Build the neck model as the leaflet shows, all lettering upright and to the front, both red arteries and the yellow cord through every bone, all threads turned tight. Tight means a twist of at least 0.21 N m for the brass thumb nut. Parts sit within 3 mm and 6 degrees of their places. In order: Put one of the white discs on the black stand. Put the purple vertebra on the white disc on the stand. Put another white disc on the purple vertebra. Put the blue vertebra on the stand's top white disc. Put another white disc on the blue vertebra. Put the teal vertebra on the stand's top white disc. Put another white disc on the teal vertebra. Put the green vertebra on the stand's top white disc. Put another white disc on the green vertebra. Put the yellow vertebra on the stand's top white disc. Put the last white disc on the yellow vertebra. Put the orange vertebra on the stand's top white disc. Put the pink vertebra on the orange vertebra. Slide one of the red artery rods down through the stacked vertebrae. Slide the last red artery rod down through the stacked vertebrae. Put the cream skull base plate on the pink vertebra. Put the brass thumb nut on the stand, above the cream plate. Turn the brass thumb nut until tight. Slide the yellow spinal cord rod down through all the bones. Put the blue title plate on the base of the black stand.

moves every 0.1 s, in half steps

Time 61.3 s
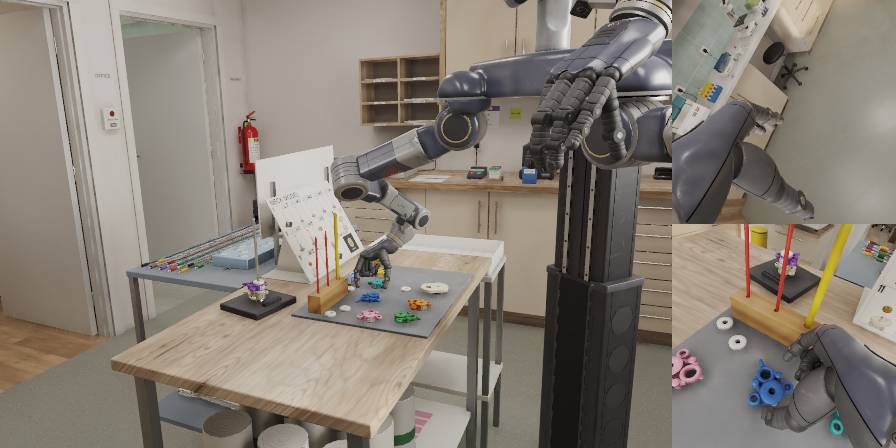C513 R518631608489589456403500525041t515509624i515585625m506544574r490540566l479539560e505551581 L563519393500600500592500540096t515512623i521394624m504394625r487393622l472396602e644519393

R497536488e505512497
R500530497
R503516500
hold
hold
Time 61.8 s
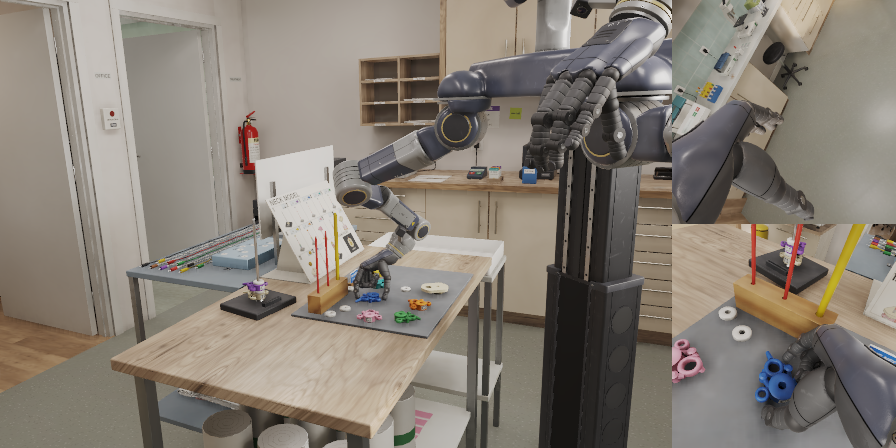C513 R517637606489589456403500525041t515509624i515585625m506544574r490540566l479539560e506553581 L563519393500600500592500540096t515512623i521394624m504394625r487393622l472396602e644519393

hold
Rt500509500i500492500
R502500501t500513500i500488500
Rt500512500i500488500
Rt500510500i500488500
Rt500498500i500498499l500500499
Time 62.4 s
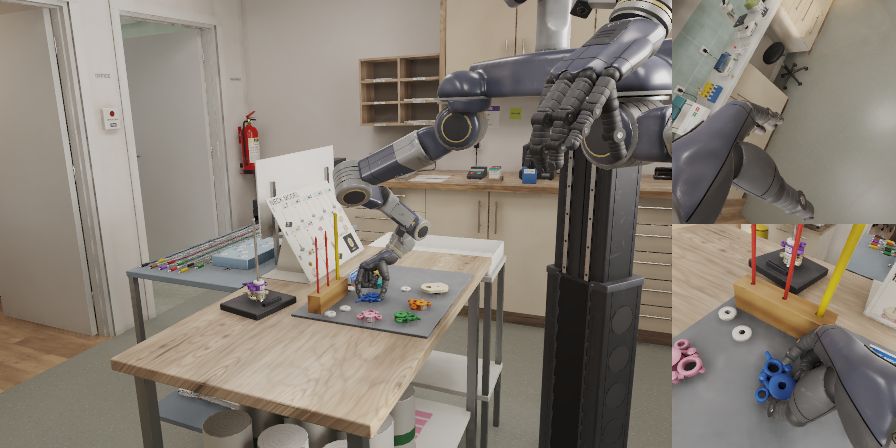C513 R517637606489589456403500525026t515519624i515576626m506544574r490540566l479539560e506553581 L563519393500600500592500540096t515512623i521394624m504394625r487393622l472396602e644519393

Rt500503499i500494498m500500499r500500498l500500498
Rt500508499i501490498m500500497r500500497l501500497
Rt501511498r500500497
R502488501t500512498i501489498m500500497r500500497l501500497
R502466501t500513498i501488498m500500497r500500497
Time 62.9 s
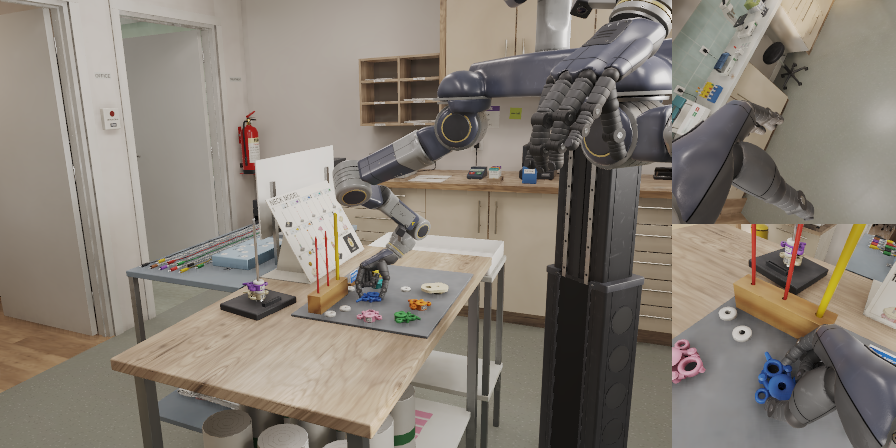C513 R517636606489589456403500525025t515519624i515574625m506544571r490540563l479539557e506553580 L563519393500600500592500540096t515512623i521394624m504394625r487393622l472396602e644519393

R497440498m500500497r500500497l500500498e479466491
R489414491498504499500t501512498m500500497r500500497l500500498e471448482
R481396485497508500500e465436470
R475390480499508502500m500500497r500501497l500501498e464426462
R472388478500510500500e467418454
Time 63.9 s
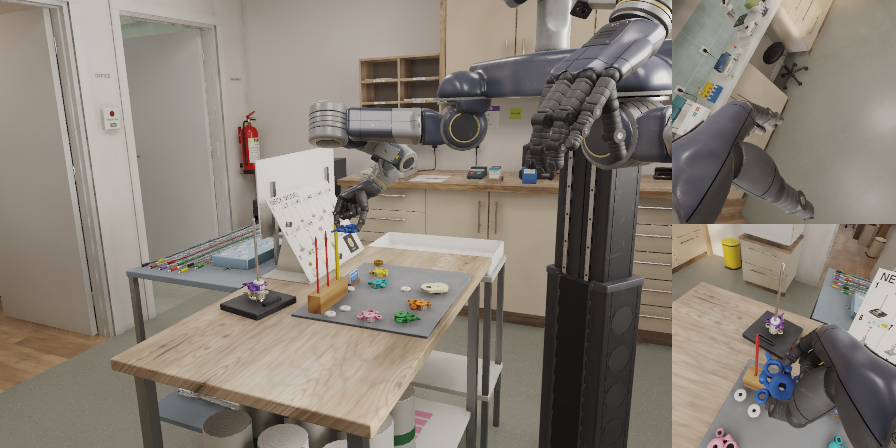C513 R501582598480589459410500544025t515519624i515573625m506545564r490541556l478541552e494513555 L563519393500600500592500540096t515512623i521394624m504394625r487393622l472396602e644519393

R415426507500534500500e520426394
R402444517500538500500e528446403
R395464527499542502500e527468414
R390484533499546502500e525484433
R388500539500546500500e517502450
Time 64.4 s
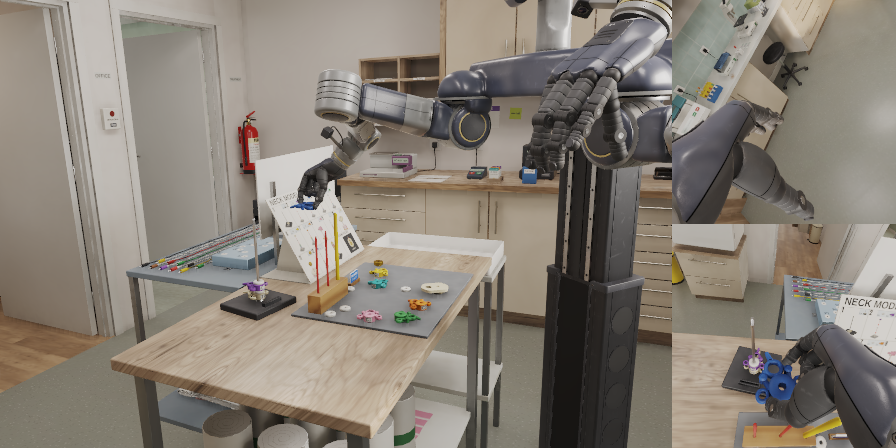C513 R473569603467589468432501574026t515519624i515573625m506545563r490543556l478542551e500500532 L563519392500600500592500540096t515512623i521394624m504394625r487393622l472396602e644519393

R388510542503546500500e509514469
R393518543503546500500e501516488
R397520541500544500500
R414516534502536501500
R439512526502526501500
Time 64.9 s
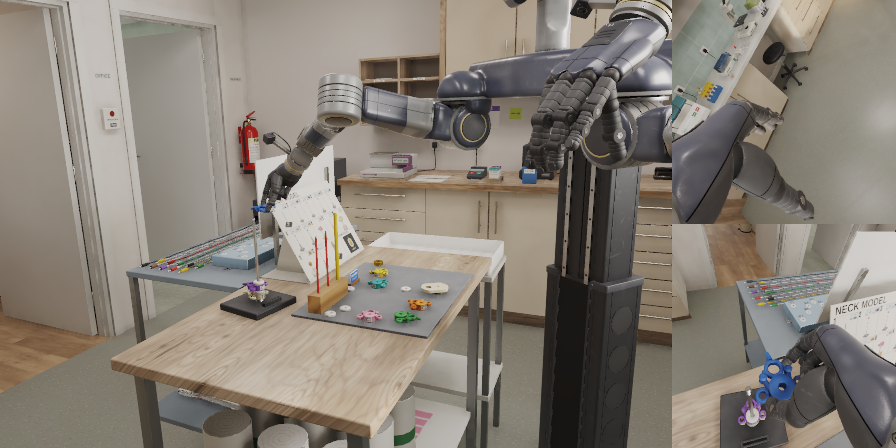C513 R444572614457589484466501594026t515519624i515573625m506545563r490543556l478542551e500503529 L563519393500600500592500540096t515512623i521394624m504394625r487393622l472396602e644519393

R465508516502516501500
R488504509t501510499i501490499
R500502503500502500500t501506499i501493499
Rt501505499i501494499m500499502r500499502l501500501
Rm500499503l501499502
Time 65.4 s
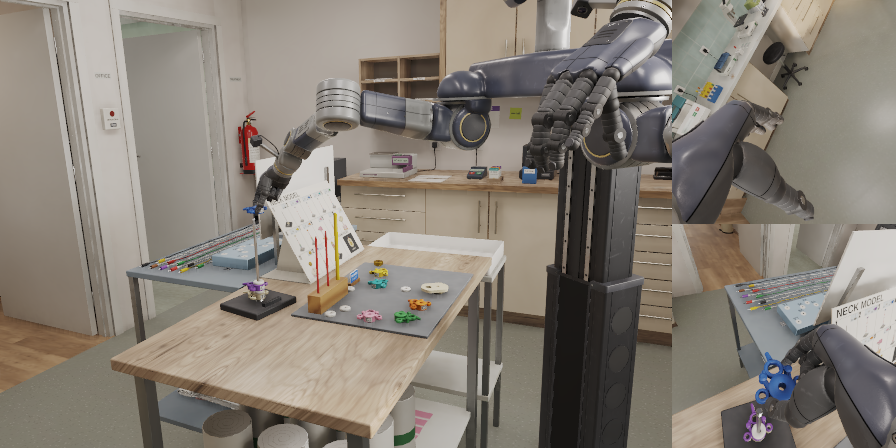C513 R439573616456589487473500596026t515518624i515574626m506545563r490543556l478542551e500505530 L563519393500600500592500540096t515512623i521394624m504394625r487393622l472396602e645519393

R499500492500502500500i501495499r500499503
R492500471498504499500t501507499i501494499e510494477
R491504463498504499500t501509499i501492499r499500500
R493510467498502499500i501491499m500500499r500501499l500501499
R498516480498502499500t500511499i501490499m500500498r500501498
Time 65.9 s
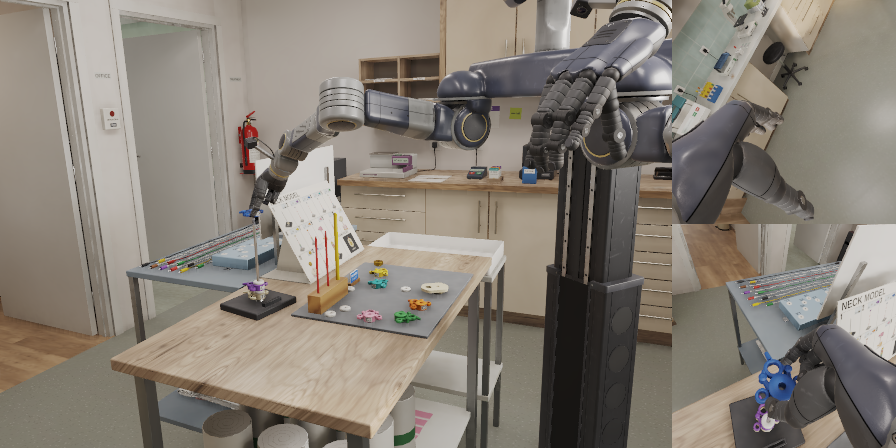C513 R437574609456589488475501597026t515518624i515574625m506544565r490542558l479541553e502505525 L563519393500600500592500540096t515512623i521394624m504394625r487393622l472396602e644519393

R499518494498502499500t500511499i501488498r500501498
R502516501t500512498l500500499
Rt501508499i501492499m500501499
Rt501505499i501495499m500500501
Rr500499501l501500501
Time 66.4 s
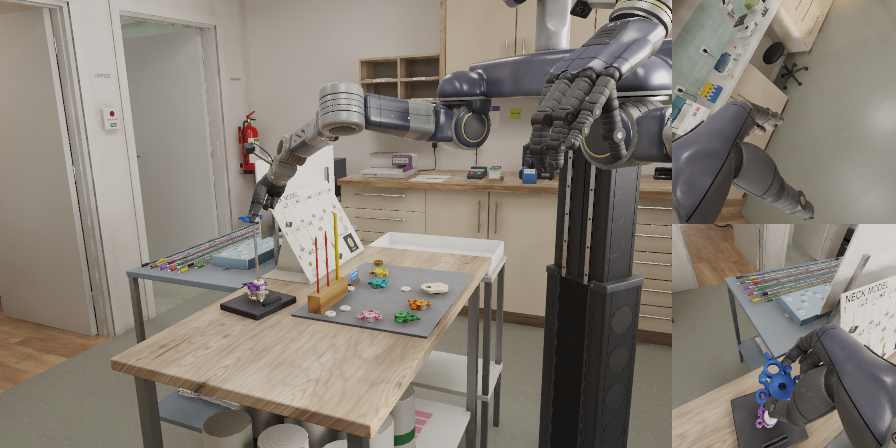C513 R437577608457589487476502597026t515518624i515574626m506545564r490543556l478541551e502507525 L563519393500600500592500540096t515512623i521394624m504394625r487393622l472396602e644519393

Rm500499502r500499502l501499502
R502512501m500500502
R502538501t500507499i500493499e494516508
R502566501t501508499i501492499
R502590504t501509499i501491499m500500499r500501499l500501499
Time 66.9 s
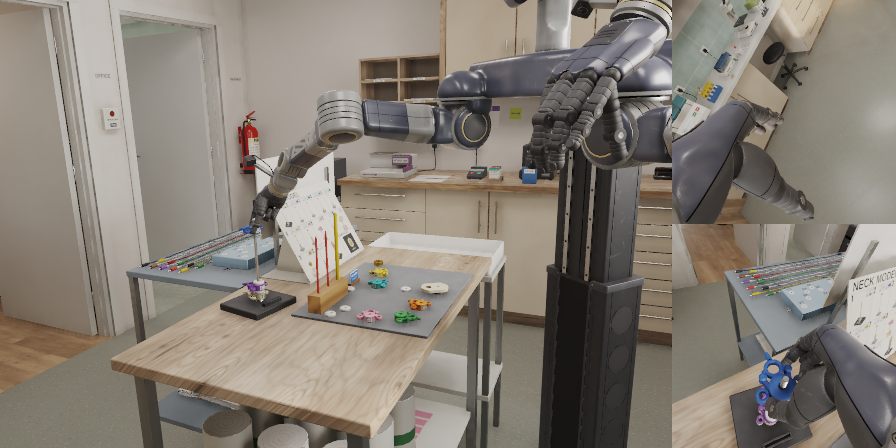C513 R437588608457589487476502597026t515518624i515574625m506545566r490542558l479540553e500511526 L563519393500600500592500540096t515512623i521394624m504394625r487393622l472396602e644519393

R502604504t501510499i501489498m500500498r500501498e489570514
R502606501t501512499i501489498m500500497e494574513
R503600500t501512498i501488498l500501499e499578514
R504590501e503568512
R504572501r500501499e503556515
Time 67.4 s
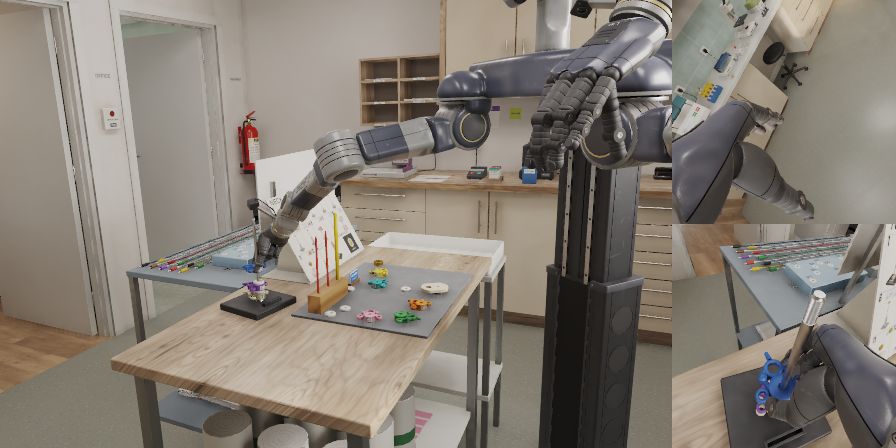C513 R437615608457589487476502597025t515519624i515574626m506545563r490543557l478542551e499531530 L563519393500600500592500540096t515512623i521394624m504394625r487393622l472396602e644519393

R503548502t501509499i501490498e503538512
R502522501t501510499i501488498e501520508
R503508500t501507499i500492499e499508504
R502500501t501506499i500495499m500500501r500499501l501499501e499500502
Rm500500502r500499502e499498502
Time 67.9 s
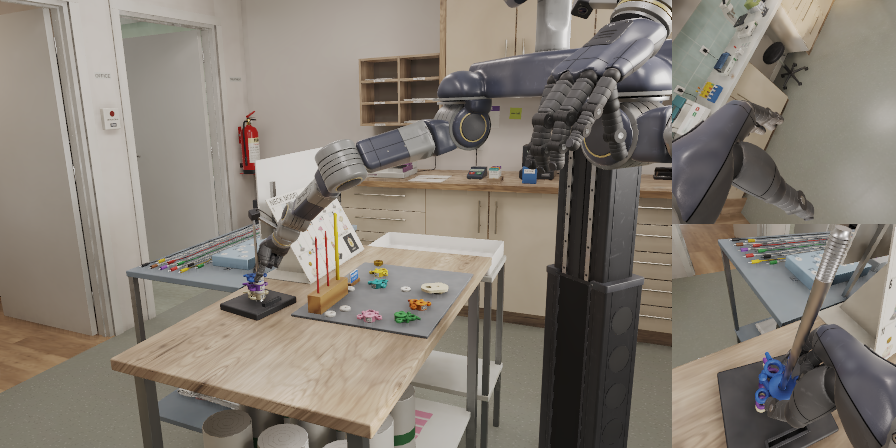C513 R437620608457589487476502597026t515518624i514574625m506545564r490543557l478542552e500536531 L563519393500600500592500540096t515512623i521394624m504394625r487393622l472396602e644519393

Rm500500503l501499502
R502500501t500505500i501496500
Rt500497501i500505501m500500502r500499501
Rt500487502i500517502m500499504r500499502l501500501
Rt500477500i500528499m500499507r500498503l500500502
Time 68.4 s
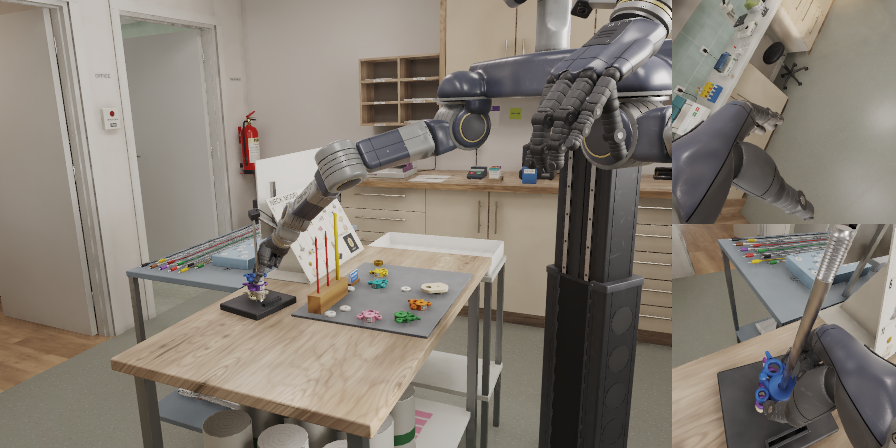C513 R437620608457589487476502597033t515514625i514580627m506544567r490542559l479541553e500536531 L563519393500600500592500540096t515512623i521394624m504394625r487393622l472396602e644519393

Rt500476499m500499507r500498504l500500503
Ri501514497r500498504l500499503
Rt500490498l500499503
Ri500503499r500500502
Rl500500502
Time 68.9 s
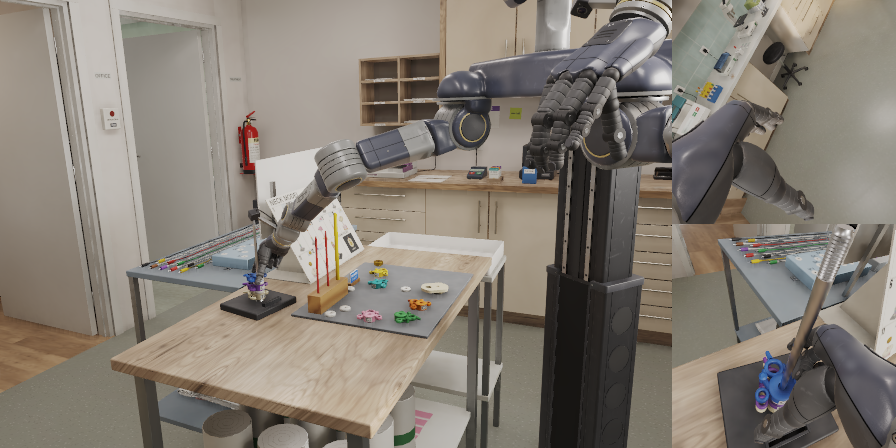C513 R437620608457589487476502597071t515488623i515605624m506543574r490539564l479540558e500536531 L563519393500600500592500540096t515512623i521394624m504394625r487393622l472396602e644519393

Rr500501501
R506488502t500508501i500492501r500501502l500499502
R515466504t500516501i500489502
R535444507t500515499i500488501
R563430511t500512494i500487493
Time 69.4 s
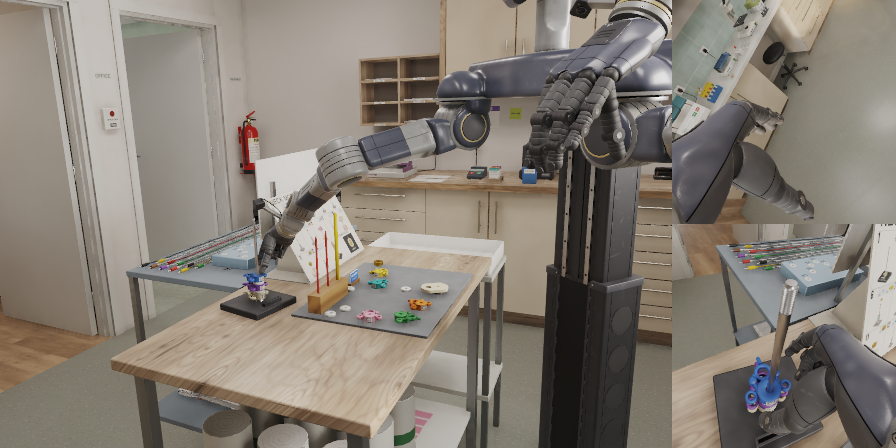C513 R442611609457589487476502597049t515504623i515593625m506543574r490540566l478539560e501534527 L563519393500600500592500540096t515512623i521394624m504394625r487393622l472396602e644519393

R568410508t500511486i500489489e511462460
R552390498500500500500t501511485i501488483e506426467
R540380491t501510488i501490488
R537378488500502497500t499502498i500498499r500500499l500500499
R548386484500504497500t500506497i501495497m500500498r500500497l501501498e526408467
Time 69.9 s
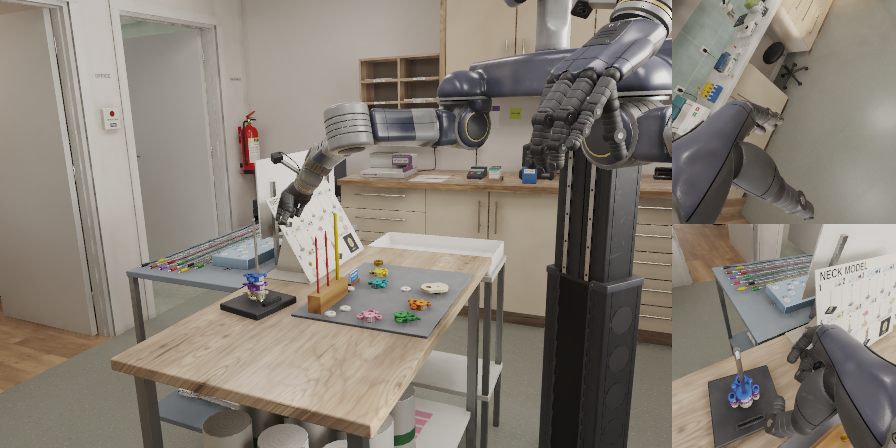C513 R456580607457590489478502597029t516517609i516577611m506543574r490540566l478539560e504516518 L563519393500600500592500540096t515512623i521394624m504394625r487393622l472396602e644519393

R566398478501506496500t500501499i500500498m500501500r499500500l501500500e538414461
R588422470502508494500t501502498i501497496m500500499r499500500l501500500e552432447
R607452462502510494500i500501500m500500501r500500501l500500501e561454441
R613492459502512494500i500499501e563482440
R609530461502512491500
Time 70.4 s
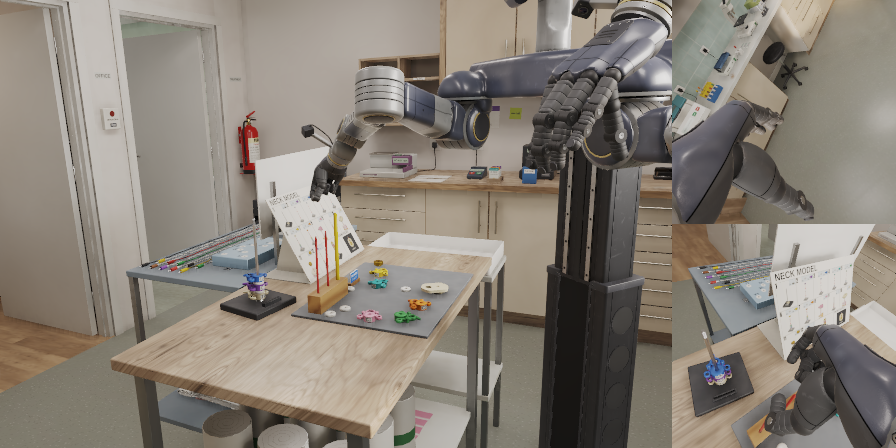C513 R479567599460591494486501599025t517519607i516575608m506543574r490540566l479539559e519501503 L563519393500600500592500540096t515512623i521394624m504394625r487393622l472396602e644519393

R592566468502510491500
R567596476501506496500
R547614486500504497500
R533622493
R525626497
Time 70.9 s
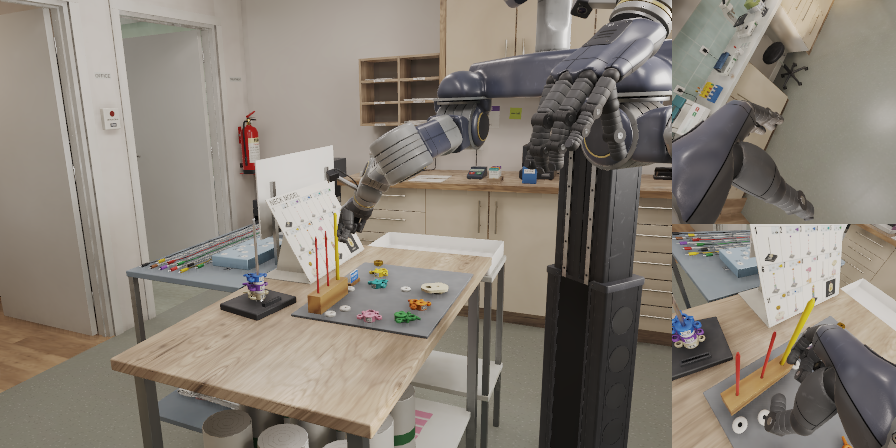C513 R497593592463593497491500600025t517519607i516574608m506543574r490540566l479539560e527527494 L563519392500600500592500540096t515512623i521394624m504394625r487393622l472396602e644519392

R524626496500502500500
R524622496
R522618495
R518600496500502497500
R514572498
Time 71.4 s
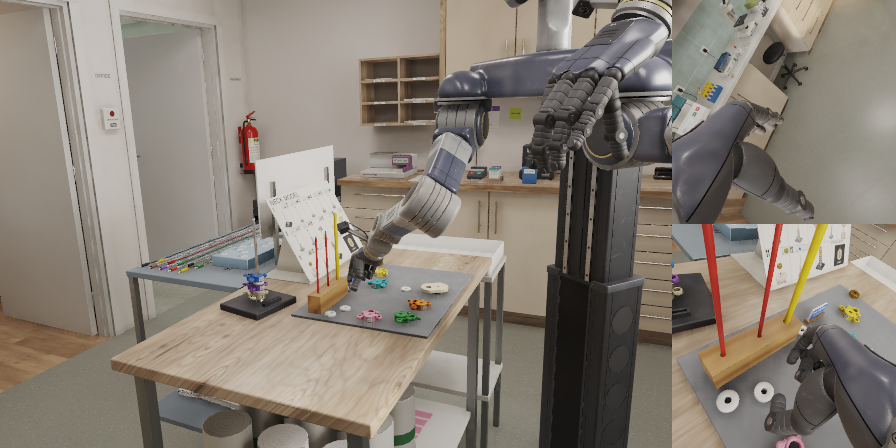C513 R502625590464593497493500600025t517519607i516574608m506543574r490540566l479539560e540552495 L563519392500600500592500540096t515512623i521394624m504394625r487393622l472396602e644519393

R508542499
R504518501
hold
hold
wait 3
R498500503
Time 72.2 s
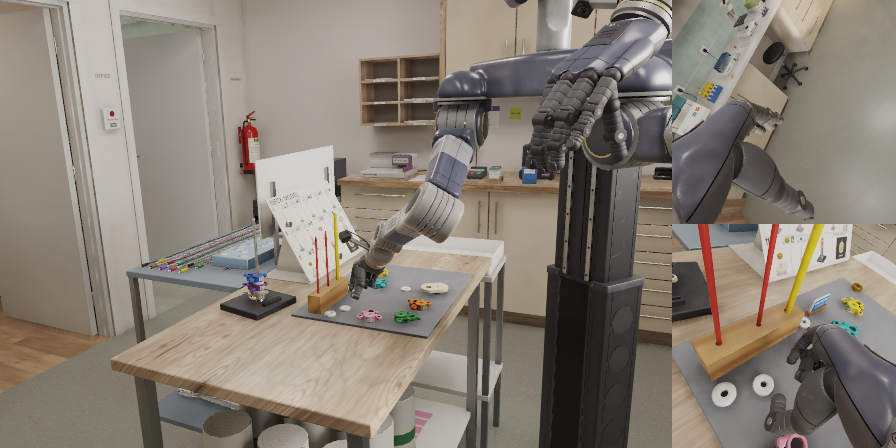C513 R504631590464593498493500600025t517519607i516574608m506543574r490540566l479539560e542555496 L563519392500600500592500540096t515512623i521394624m504394625r487393622l472396602e644519393

hold
hold
hold
R489514501
R479532501
